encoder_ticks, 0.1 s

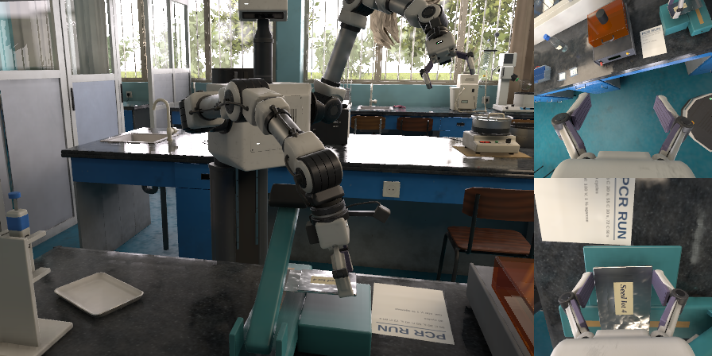R joints 105 6 41 13 -56 120, 775 -277 90, 18 20 -96, 73 -68 0, 89. L joints 170 10 103 25 -33 97, 597 231 451, 59 -34 -73, -76 -55 -36, 96. Torso joints 630. Camera 1352 -832 484, -81 53 -24, 55 84 0
3246,2121,2510,2195,1413,3416,89,3986,2158,3215,2329,1668,3152,96,630

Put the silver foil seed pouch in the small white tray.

3266,2096,2499,2229,1379,3312,79,3987,2159,3216,2329,1668,3152,96,630
